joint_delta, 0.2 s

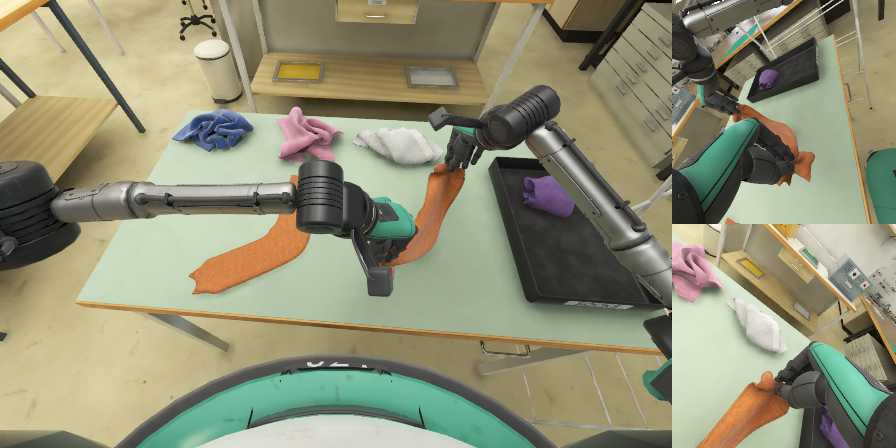R joints 27 42 -27 109 27 -79 39, 521 -246 940, 0 0 -100, 99 -11 0, 0, tips 14 40 125, 22 51 126, 2 49 125, -13 47 121, -27 49 110. L joints 66 31 -87 124 46 -61 32, 308 -84 940, 0 0 -100, -43 90 1, 0, tips 15 -38 125, 22 -51 126, 5 -51 126, -12 -47 122, -28 -49 110. Torso joints 328. Base. Head 0 54. Camera 93 -1 1371, 54 0 -84, 0 -100 0

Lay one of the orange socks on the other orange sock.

R517466471518467463527501t506540477i497475487m502489494r500500500l500500500 L508568497553514512491501t505456475i496524488m500511494r500500500l500500500 B500500500
